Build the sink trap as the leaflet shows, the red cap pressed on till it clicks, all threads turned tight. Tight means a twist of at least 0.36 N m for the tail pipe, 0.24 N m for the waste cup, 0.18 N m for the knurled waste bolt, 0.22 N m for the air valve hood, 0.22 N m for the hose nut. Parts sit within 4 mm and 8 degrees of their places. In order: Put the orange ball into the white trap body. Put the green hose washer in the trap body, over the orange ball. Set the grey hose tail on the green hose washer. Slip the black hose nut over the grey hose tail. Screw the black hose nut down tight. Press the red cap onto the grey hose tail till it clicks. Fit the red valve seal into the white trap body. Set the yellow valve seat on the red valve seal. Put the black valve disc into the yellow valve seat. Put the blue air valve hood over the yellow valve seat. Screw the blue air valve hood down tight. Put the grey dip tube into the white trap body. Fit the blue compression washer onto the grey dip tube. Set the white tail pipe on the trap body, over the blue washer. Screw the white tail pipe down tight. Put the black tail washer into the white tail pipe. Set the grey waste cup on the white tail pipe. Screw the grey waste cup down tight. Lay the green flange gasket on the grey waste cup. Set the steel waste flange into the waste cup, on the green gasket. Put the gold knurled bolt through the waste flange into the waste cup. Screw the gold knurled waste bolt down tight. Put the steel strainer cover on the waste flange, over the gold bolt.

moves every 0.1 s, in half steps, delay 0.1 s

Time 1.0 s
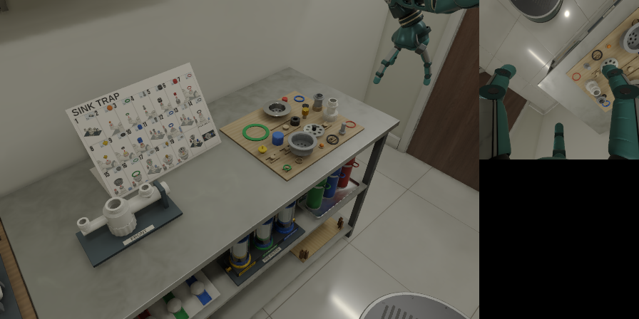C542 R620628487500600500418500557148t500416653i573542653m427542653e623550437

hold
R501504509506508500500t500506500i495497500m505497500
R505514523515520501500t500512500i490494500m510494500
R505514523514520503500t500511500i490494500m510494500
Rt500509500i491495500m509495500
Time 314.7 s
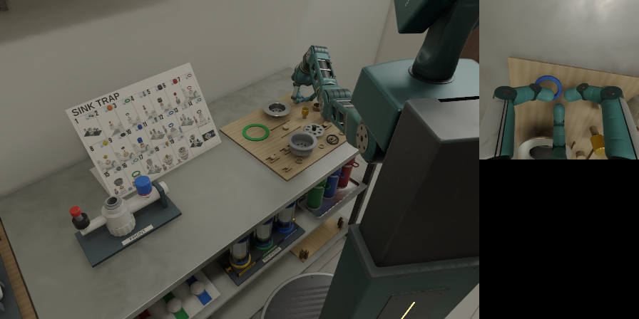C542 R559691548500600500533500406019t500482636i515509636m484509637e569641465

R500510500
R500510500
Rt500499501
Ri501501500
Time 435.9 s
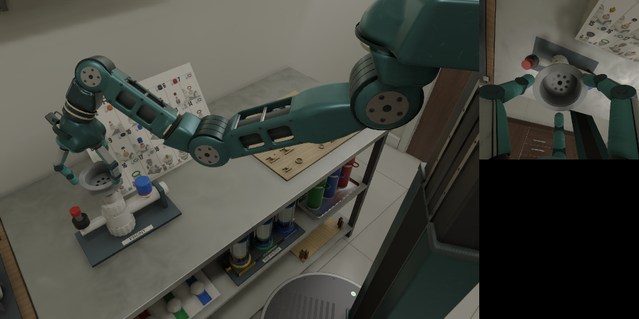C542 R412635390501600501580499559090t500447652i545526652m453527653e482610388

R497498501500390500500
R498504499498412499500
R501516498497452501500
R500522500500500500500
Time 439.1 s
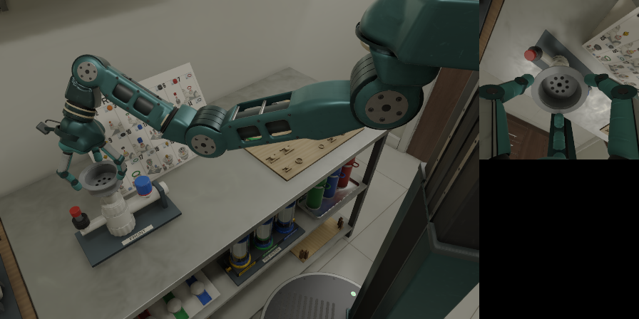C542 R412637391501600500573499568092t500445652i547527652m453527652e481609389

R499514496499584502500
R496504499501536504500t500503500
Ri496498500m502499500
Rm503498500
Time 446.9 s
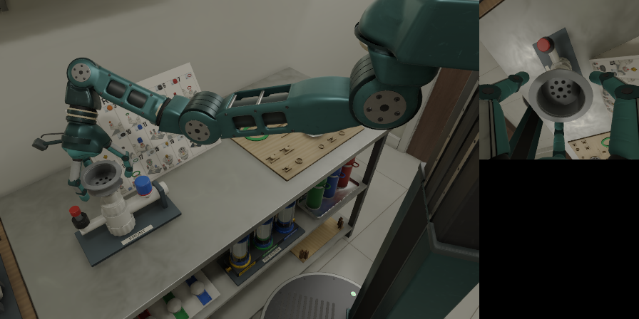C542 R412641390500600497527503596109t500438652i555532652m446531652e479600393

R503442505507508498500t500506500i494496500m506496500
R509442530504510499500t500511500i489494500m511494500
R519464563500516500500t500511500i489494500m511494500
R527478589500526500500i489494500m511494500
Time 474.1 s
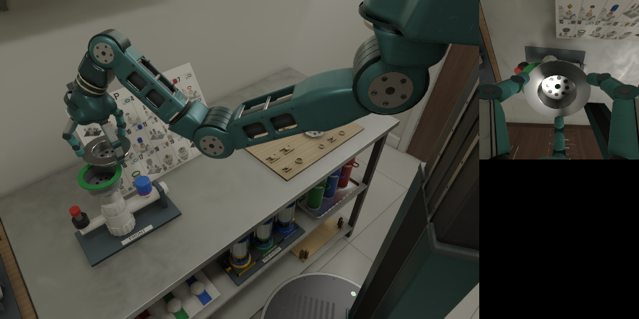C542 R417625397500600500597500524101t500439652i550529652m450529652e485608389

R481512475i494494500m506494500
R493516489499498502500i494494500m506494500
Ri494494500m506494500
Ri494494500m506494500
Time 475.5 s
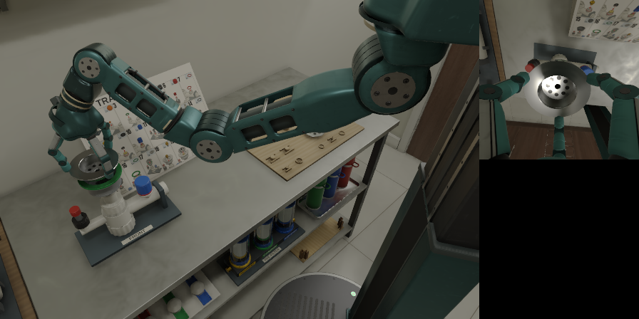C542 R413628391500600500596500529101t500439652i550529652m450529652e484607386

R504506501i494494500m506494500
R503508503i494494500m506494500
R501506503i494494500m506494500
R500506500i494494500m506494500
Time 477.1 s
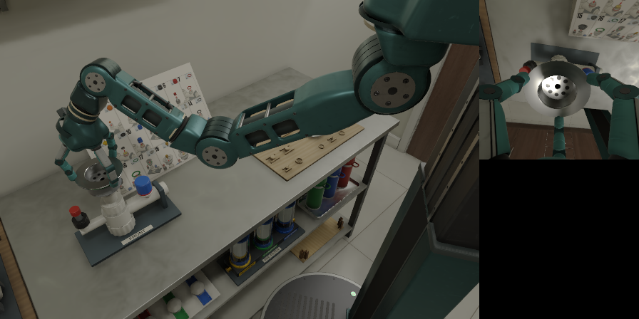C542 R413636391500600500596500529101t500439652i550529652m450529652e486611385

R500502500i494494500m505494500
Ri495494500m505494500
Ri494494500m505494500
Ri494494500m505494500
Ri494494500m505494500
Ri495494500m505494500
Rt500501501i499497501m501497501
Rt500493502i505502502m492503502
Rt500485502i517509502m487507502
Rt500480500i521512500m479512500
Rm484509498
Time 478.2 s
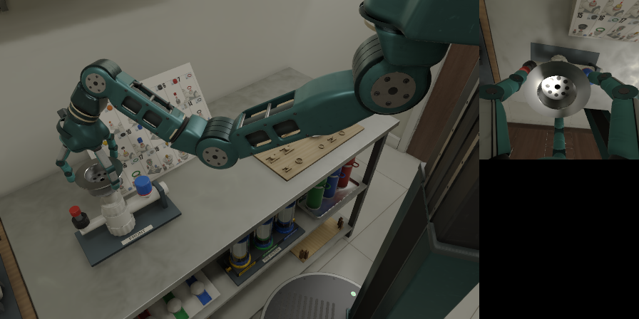C542 R413636391500600500596500529117t500431654i556533654m443533654e486611385

Rt500493498i508505498
Rt500496499
Rt500497499
R500496500t500505500i498499500m502499500
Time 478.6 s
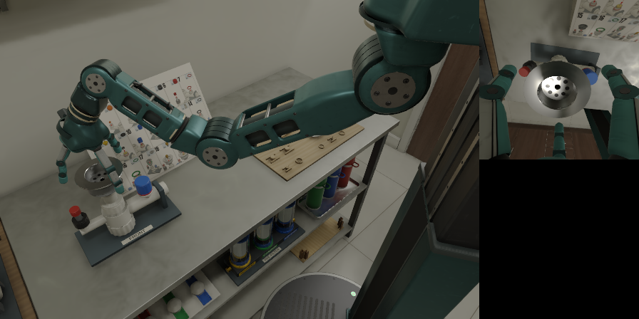C542 R413636391500600500596500529148t500416653i572542653m428542652e486612385

R504478501t500513500i493496500m507496500
R508460507501502498500t500512500i490494500m510494500
R525456527501506498500t500509500i491495500m510494500
R542464550500510500500t500506500i491495500m510494500
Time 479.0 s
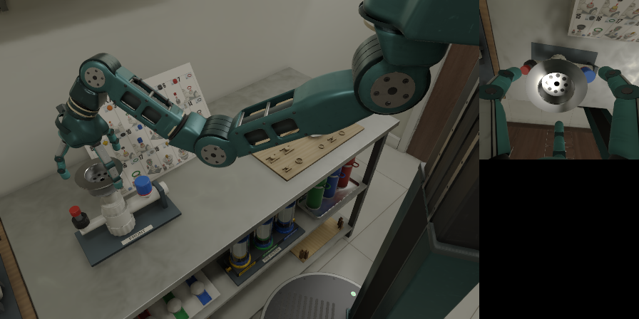C542 R414632392500600500596500529134t500426653i566538653m434538653e485610386

R557476568500516500500t500505500i491495500m510494500
R567486577500520500500t500505500i491495500m510494500
R572494581500520500500t500506500i491495500m510494500
R572500579499520497500t500507500i491495500m510494500
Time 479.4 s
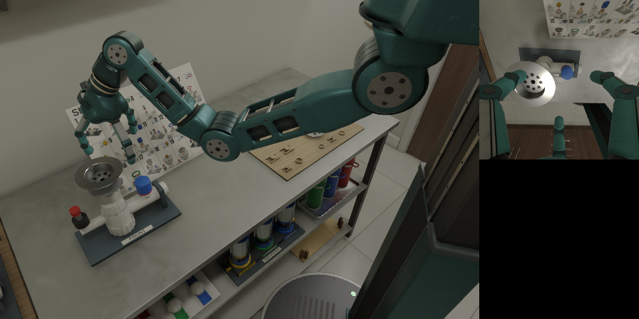C542 R425626405499600500598501518111t500434653i555532653m447531653e489613393

R572502579501522498500t500508500i491495500m510494500
R574506582501524498500t500508500i490494500m510494500
R574510580501524498500t500508500i490494500m510494500
R575512578501524498500t500508500i490494500m510494500
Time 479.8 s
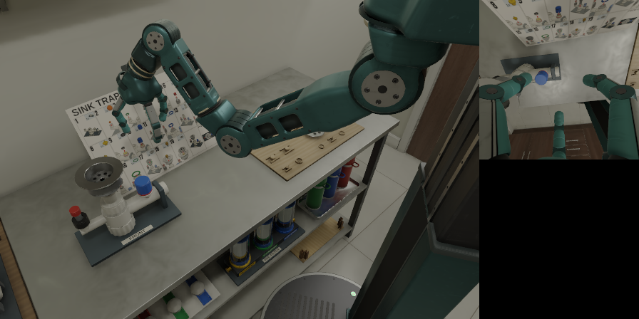C542 R441627422500600500600500502087t500443653i544525653m459524653e498618402

R576516576501524498500t500508500i489494500m511494500
R574518576501524498500t500511500i489494500m511494500
R574522574500526500500t500512500i489493500m511494500
R577524572500526500500t500513500i490494500m505497500
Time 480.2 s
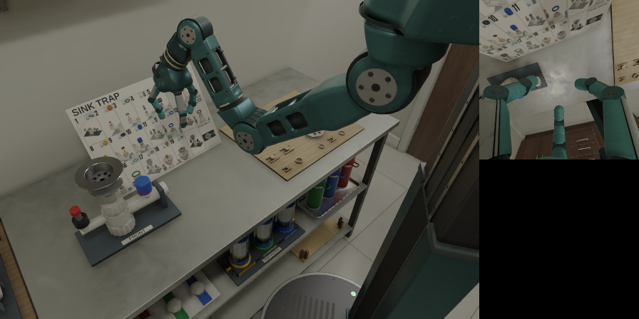C542 R457630439500600500599500484060t500454653i531518653m471517653e508623410

R578526570501526498500t500513499i494497499m504497499
R578530570501526498500t500513499i496498499
R578532569501526498500t500508497i489494495m512493495
R579532567500526500500t500501500i499499500m501499500
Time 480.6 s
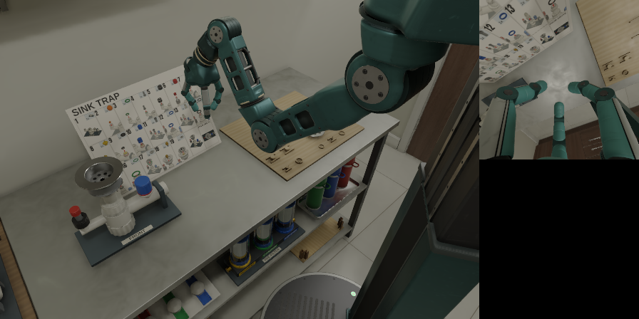C542 R474636454500600500594500465037t500471652i522513652m478513652e519628415

R579534565500526500500t500501500i499500500m500500501
R579536565501524498500t500511497i490494496m509495496
R580536563503524499500t500500501i503501501m497502501
R580536563502524501500t500501500i499500500m501499500
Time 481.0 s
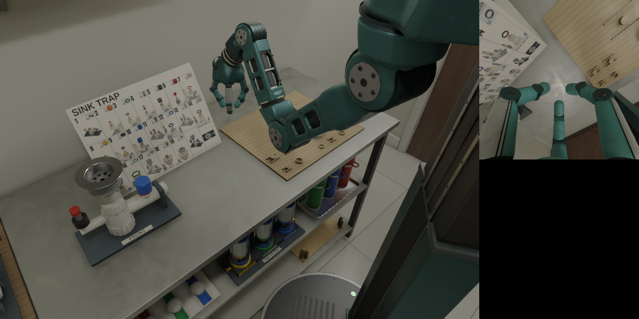C542 R491643469500600499585499448025t500476651i517510651m483510651e530631419

R580536563500526500500t500496502i508504503m493504503
R581536561501524498500
R581538561501524498500
R581538561502524501500
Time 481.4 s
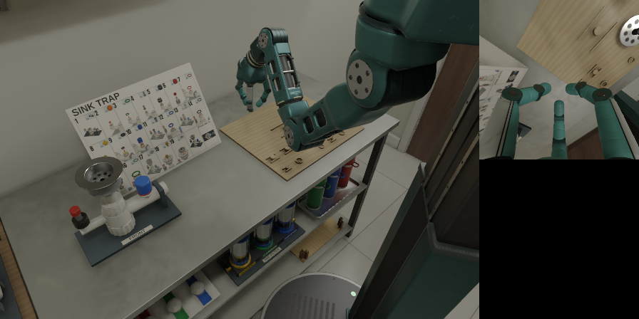C542 R508651482500600499574499433030t500476652i519511652m481511652e539632421

R581536561502522501500
R581536559501522498500
R581536559501522498500
R581538559503520499500
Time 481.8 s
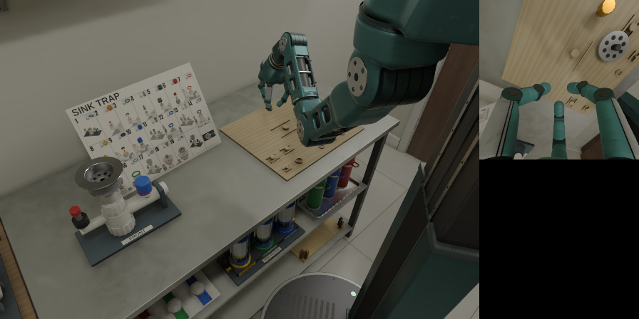C542 R526659495500600499562499421032t500475652i521512652m479512652e547631424

R581538559502520501500
R582538557502520501500
R576534555503518499500
R570532549501514498500
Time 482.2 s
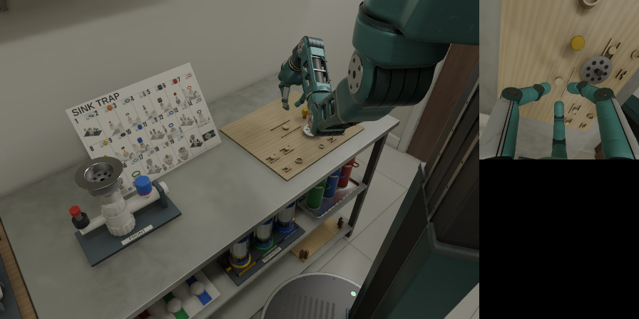C542 R543667508500600499549499413032t500475652i521512652m479512652e555628430

R558526541501512498500
R546522532502510501500
R528518522502506501500
R517514512
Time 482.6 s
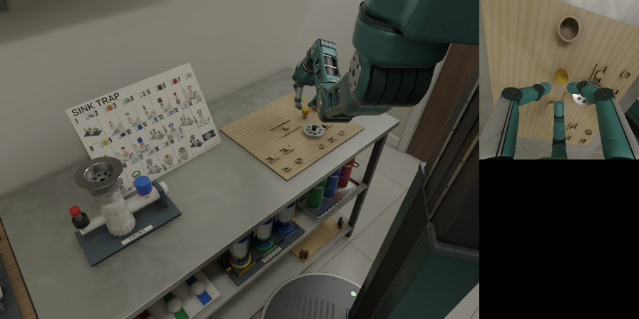C542 R556674517500600499540499408032t500475652i521512652m479512652e560621436

R507508504
hold
hold
hold
hold
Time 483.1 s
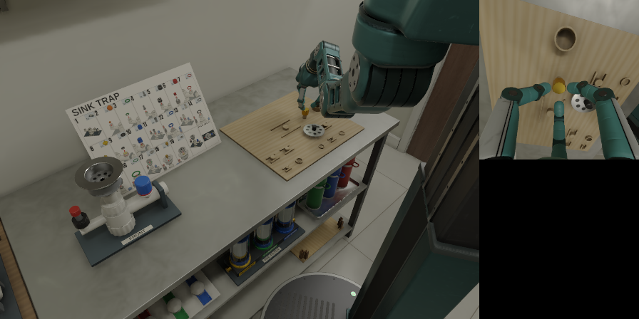C542 R559675519500600499539499408032t500475652i521512652m479512652e561620437

R498506499500502500500
R498512499502502501500
R498516499
R500516500
R500516500
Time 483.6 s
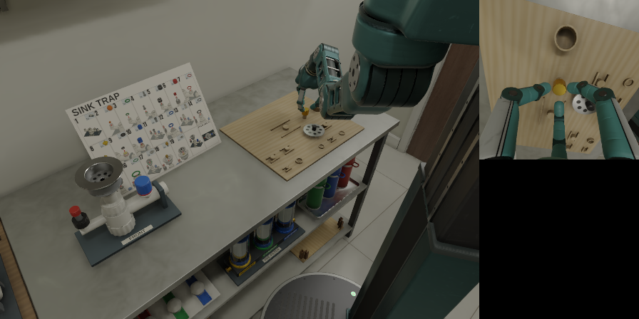C542 R558678519500600500539500408032t500475652i521512652m479512652e561620436

R500512500
R500510500
R500508500
hold
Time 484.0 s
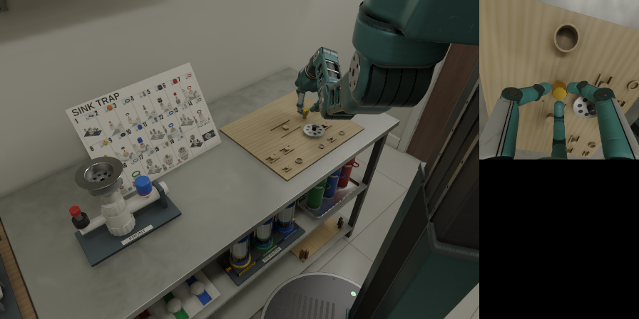C542 R558681519500600500539500408032t500475652i521512652m479512652e561620436

hold
hold
Rt500505500i496498500m504498500
hold
Rt500505500i496498500m504498500
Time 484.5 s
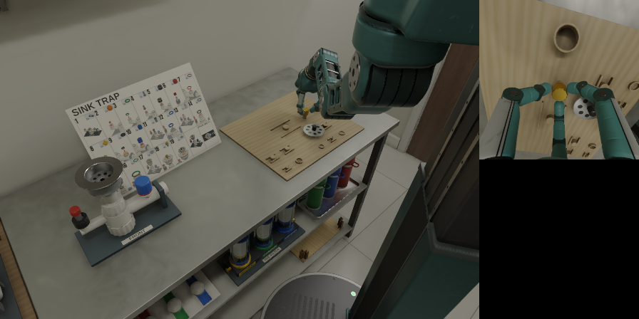C542 R559681519500600500539500408028t500478652i520511652m481511653e561620436

Rt500505500i496497500m504497500
Rt500501500i499499500m501499500
Rt500503498i494497497m505497497
Rt500507497i490494495m509495495
Rt500509496i488493494m511494494
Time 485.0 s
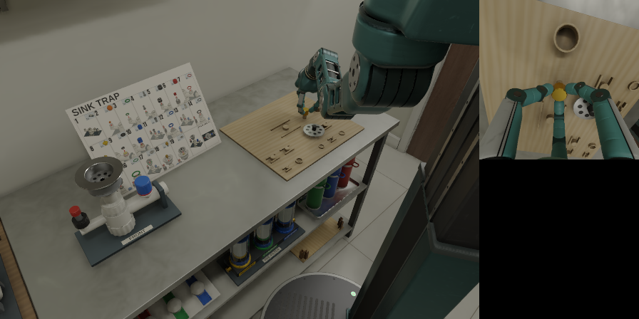C542 R559681519500600500539500408023t500480653i518510653m483510652e561620436

hold
hold
R498490499
R499480497
R496478494
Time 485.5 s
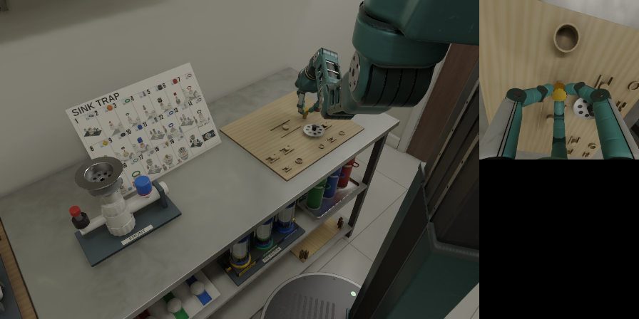C542 R558680519500600500539500408022t500481652i517510652m484509652e561620436

R487480487500498500500
R471484473500494500500
R455488459500490500500
R440490446498482499500
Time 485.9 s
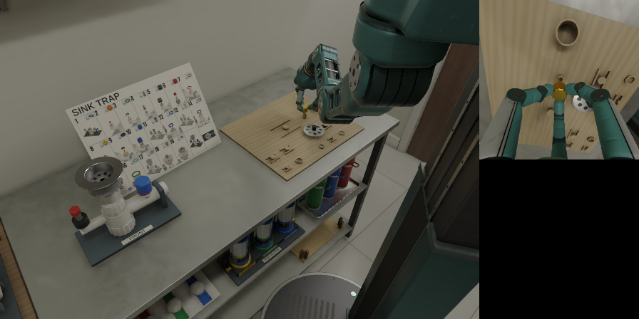C542 R556676516500600501540501409022t500481652i517510652m484509652e560624434

R428484438498476499500t500507497i490494495m508495496
R421482433500472500500t500508496i489493494m509494495
R417480432500468500500i489493494
R417478434498464499500
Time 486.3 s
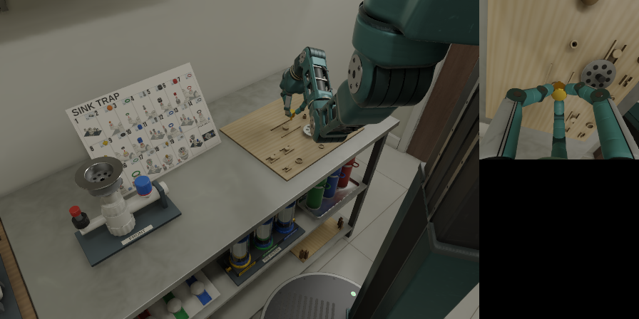C542 R541673503500600501555500416022t500481652i517510652m484509652e554632424

R417476438497462501500i490493495m509494496
R418476443499462502500
R421476446500464500500
R424474451498464499500
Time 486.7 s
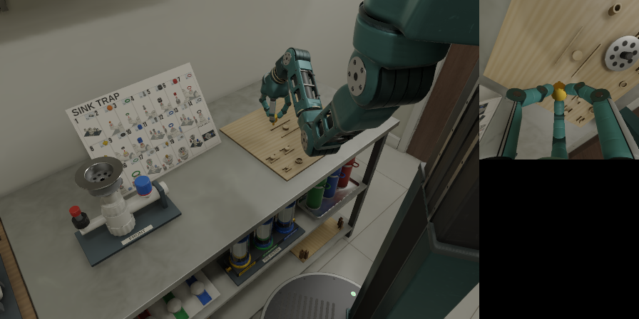C542 R523668490500600501575500434022t500481652i517510652m484509652e548636418

R425472454497462501500
R426470458499462502500
R427470461500464500500
R426468462500464500500
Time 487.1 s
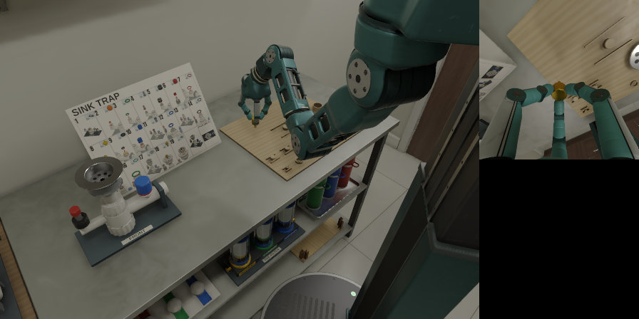C542 R507663480500600501590500457022t500481652i517510652m484509652e542636416

R425466464497464501500
R427466467497462501500
R427464467500462500500
R426462469500464500500
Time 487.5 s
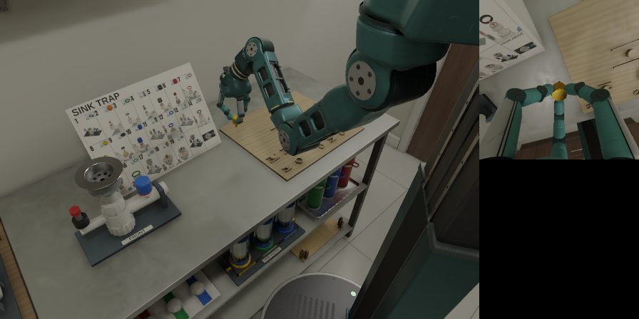C542 R491656472500600500599500483022t500481652i517510652m484509652e534632418

R426462469500464500500
R426460469499464502500
R424460468499464502500
R424458468498462499500
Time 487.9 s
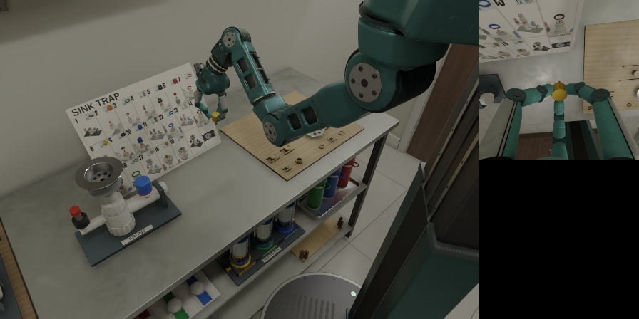C542 R475648465500600501599500511022t500481652i517510652m484509652e524626421

R422458467500462500500
R422458467499464502500i490493495
R421456465499464502500i490493495m509494496
R420454461500464500500i490493495m509494496
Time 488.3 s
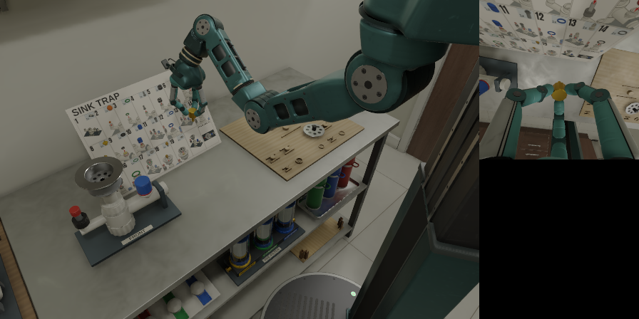C542 R458639458500600500593500538022t500481652i517510652m484509652e512616423

R421456459500464500500i490493495m509494496
R420456454500462500500i490493495m509494496
R420456450499462502500i490493494
R422458442499464502500i490493494
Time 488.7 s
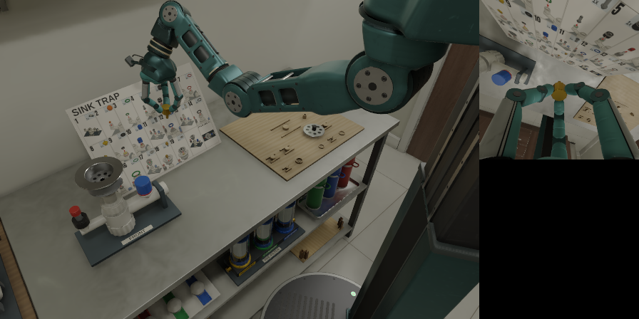C542 R441629449500600500579499562022t500481652i517510652m484509652e499603422

R427464435500464500500i490493494
R432470426500464500500i490493495m509494496
R439474418499464502500i490493495m509494496
R447482406499464502500i490493495m509494496
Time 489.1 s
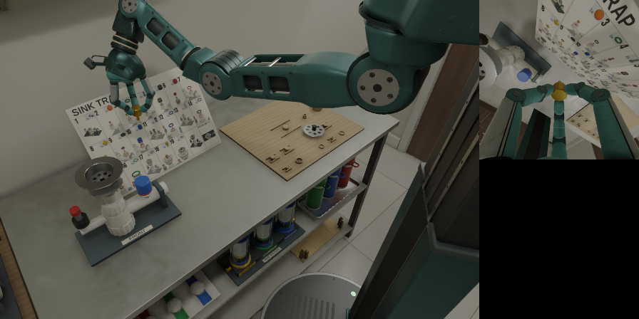C542 R425622436501600500559500581022t500481652i517510652m484509652e487587416

R455490401499464502500t500507497i491493495m507495496
R466498396500464500500t500506498i493494497m505496498
R474502394500466500500i493494497m506496498
R483508401499472502500i493494497m506496498
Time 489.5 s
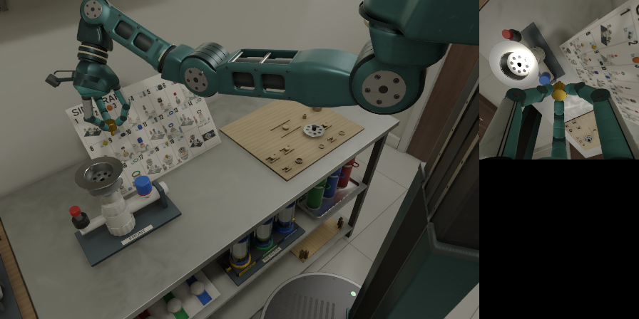C542 R415619415500600500535500594022t500481652i517510652m484509652e480580405

R488512411499480502500i493494496m506496497
R495512427500484500500i493494496m506496497
R500512445500488500500t500507497i492493495m507495496
R501514466i491493495m508494496
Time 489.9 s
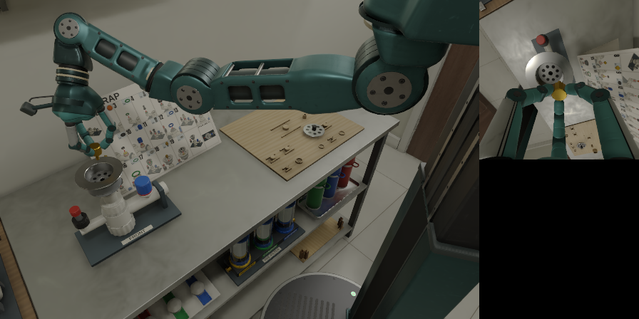C542 R413621395499600500519500598023t500481652i517510652m484510652e477584395

R501516485498498499500t500509496i490492494m509494495
R501512496t500506497i493494496m505496497
R500504500i493494496m505496497
Ri493494497m505496498
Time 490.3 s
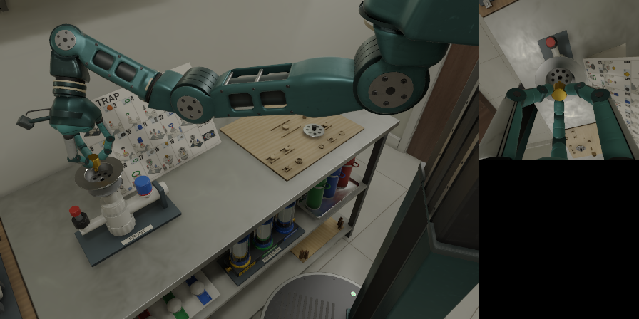C542 R413625390500600500516500599022t500481652i517510652m484509652e477587392

Ri493494497m506496498
Ri493494497m506496498
Ri493494496m506495497
Ri493494496m506495497
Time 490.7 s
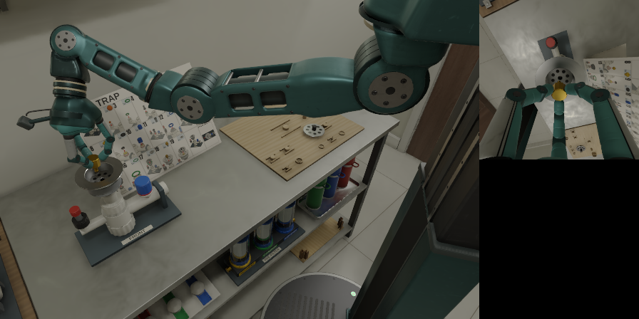C542 R413625390500600500516500599023t500481652i517510652m483510652e477587392

Ri493494496m506495497
Ri493494496m506495497
Ri493494496m506495497
R499498502i493494496m506495497
R496498507502504501500i493494496m506495497
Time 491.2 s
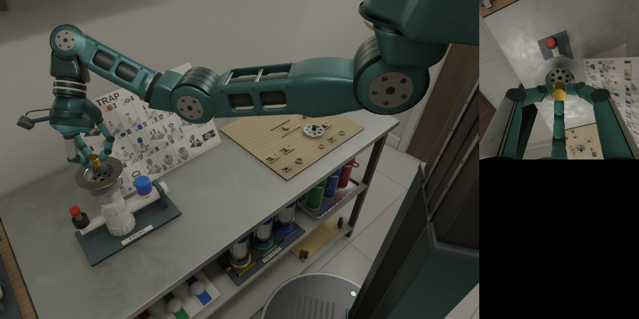C542 R413625391500600500516500599023t500481652i517510652m484510652e477587392

R493496515502510501500i493494496m506495497
R490494518500516500500i493494496m506495497
R490494518500522500500i493494496m506495497
R489494520500528500500i493494496m506495497
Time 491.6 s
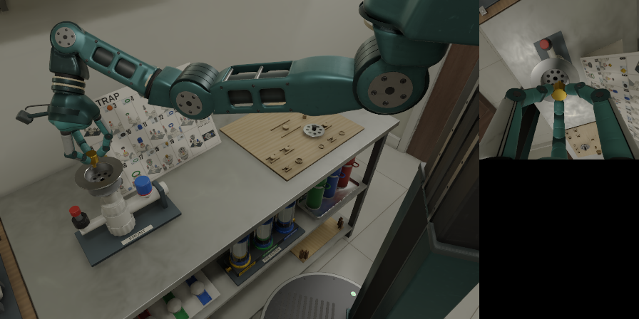C542 R411624393500600500524500597023t500481652i517510652m484510652e476585393

R489496521500530500500i493494496m506495497
R489496521500530500500i493494496m506495497
R490496522500528500500i493494496m506495497
R490496522500522500500i493494496m506495497
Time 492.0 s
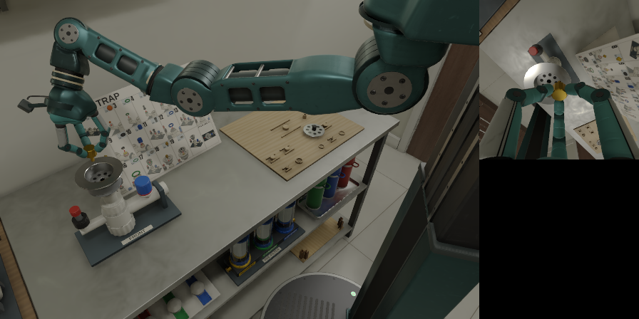C542 R408623398500600500545500589023t500481652i517510652m484510652e477584395

R493498521500516500500i493494496m506495497
R495506515502510501500i493494497m506495498
R499514508i493494497m506495498
Ri493494497m506495497
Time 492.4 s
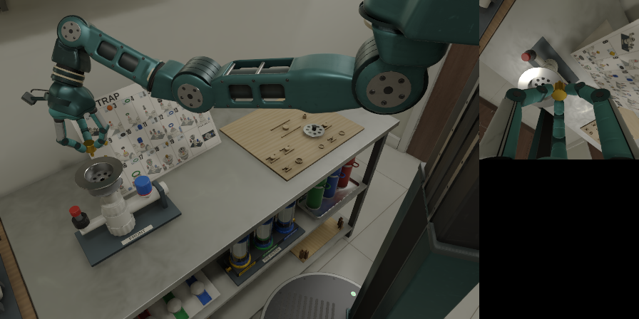C542 R407624402500600501554499584023t500481652i517510652m483510652e477583397

R500502500500500500500i493494497m506495497
Ri493494496m506495496
Ri493494496m506495497
Ri493493496m505495497
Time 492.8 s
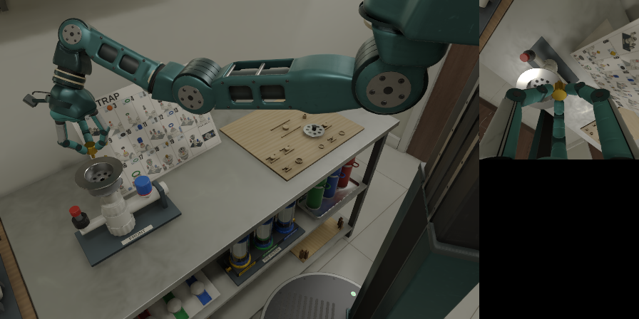C542 R407625402500600501554499584023t500481652i517510652m484509652e477584397

Ri493494496m505495497
Ri493494496m505495497
Ri493494496m506495497
R500500500i493494496m506495497
Ri493494496m506495497
R501500498i493494496m505495497
R506500489498500499500i493494496m505495497
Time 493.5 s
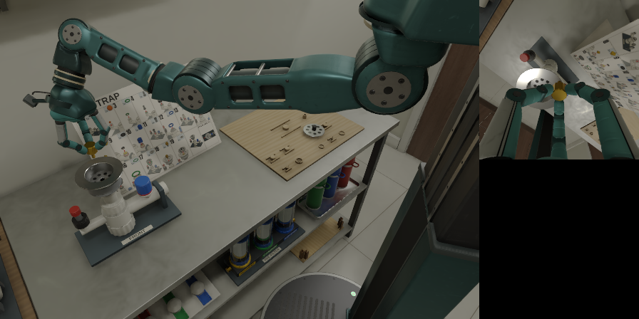C542 R407625402500600501554499584023t500481652i517510652m484510652e477584397

R509500480i493494496m505495497
R513500475498500499500i493494497m505495498
R513500473498500499500i493494497m505495498
R513500475i493494497m505495498
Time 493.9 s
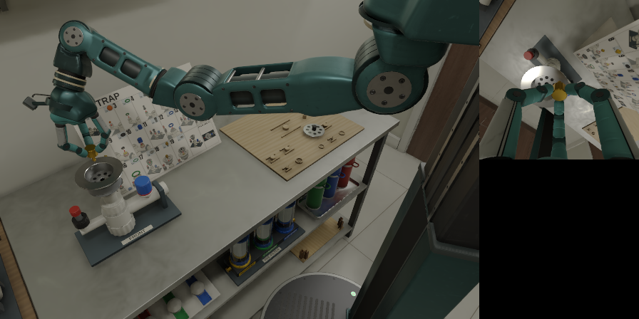C542 R409625398500600500554500584023t500481652i517510652m483510652e478588395

R513498475496500499500i493494496m506495497
R515500475t500507497i492493495m507494496
R511500479i491492495m508494496
R507500485499500497500t500508496i490491494m509493495
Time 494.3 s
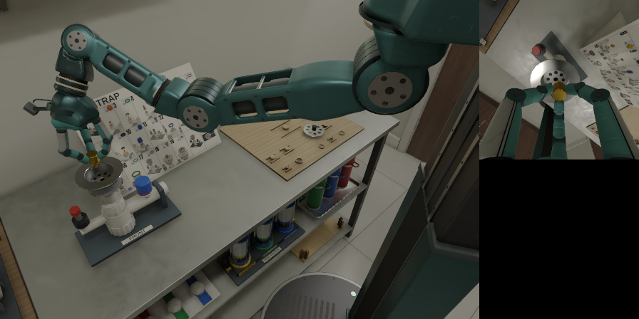C542 R412624393501600498554501584023t500481652i517510652m484510652e479593393

Ri490491495m509493496
Ri490491495m509493496
Rt500508497i490491495m509493496
Ri490491494m509493495
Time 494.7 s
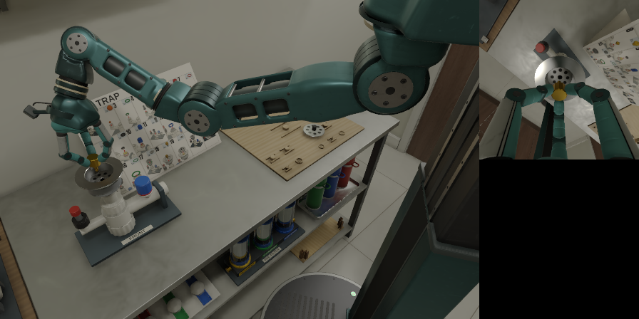C542 R412625391502600497554501584022t500481652i517510652m484509652e479594392

R499500502i490491494m509493495
R499504502501500503500i490491494m509493495
R499508502i491491494m508493495
R502510501i491491494m508493495
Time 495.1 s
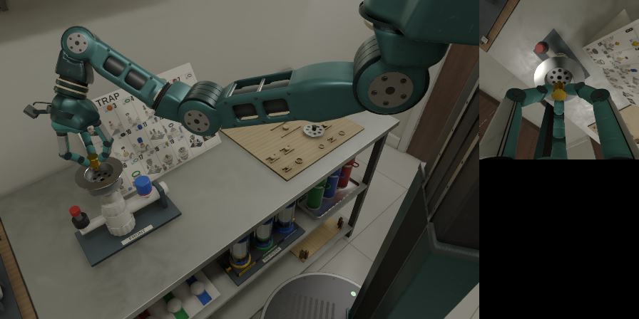C542 R412625391501600498554501584022t500481652i517510652m484509652e479595392

R502512501i491491495m508493496
R500512500i491491495m508493496
R500512500i491491495m508493496
R500510500i491491495m508493496
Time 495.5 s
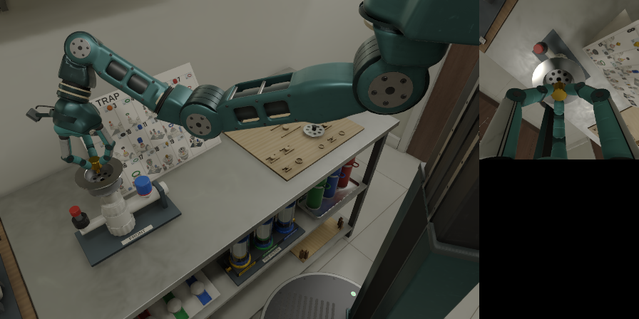C542 R412627392501600498554501584022t500481652i517510652m484509652e480596392

R500510500i491491495m508493496
R500510500i491491495m508493496
R500512500i491491495m508493496
R500512500i491491495m508493496
